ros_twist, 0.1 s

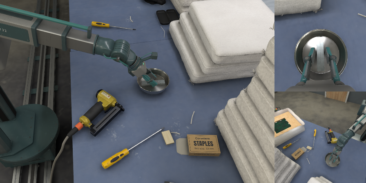R 779 -242 36, 61 -9 -79, -15 -99 0, 31. Camera 548 -975 834, 14 64 -75, 98 -21 0

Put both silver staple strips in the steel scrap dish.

twist: {linear: {x: -0.019, y: 0.004, z: 0.141}, angular: {x: 0.02, y: 0.09, z: 0.00}}
gripper: {position: 0.031}
